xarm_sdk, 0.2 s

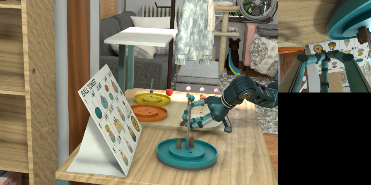R 521 311 90, 87 8 -49, 25 79 56, 9, tips 0 -7 148, 14 8 151, -13 8 151. Base. Camera 431 1729 585, 18 -95 -27, -98 -20 3
arm.set_servo_cartesian([520.5, 311.2, 89.8, 131.2, 41.6, 125.6])
arm.set_gripper_position(51)
arm.move_thumb(0.0, -7.3, 148.0)
arm.move_index(13.8, 7.9, 151.2)
arm.move_middle(-13.1, 7.6, 151.4)
base.move(0.0, 0.0, 0.0)

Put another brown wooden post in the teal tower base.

arm.set_servo_cartesian([508.9, 342.9, 96.9, 125.4, 34.9, 116.5])
arm.set_gripper_position(0)
arm.move_thumb(0.0, -7.4, 147.9)
arm.move_index(1.8, 2.0, 145.2)
arm.move_middle(-1.7, 0.9, 144.9)
